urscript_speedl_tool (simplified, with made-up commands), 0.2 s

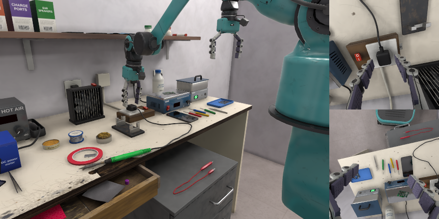R 265 75 963, 0 100 0, -94 0 -35, 116. L -148 265 940, -11 99 12, -70 0 -71, 56. Camera 347, 0 31 95, 100 -1 0

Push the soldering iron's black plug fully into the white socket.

right: speedl(in_tool([0.000, 0.000, 0.000, 0.00, 0.00, 0.00]), a=5)
right: rq_move(0)
left: speedl(in_tool([0.016, 0.009, -0.183, 0.00, 0.00, 0.00]), a=5)
left: rq_move(133)
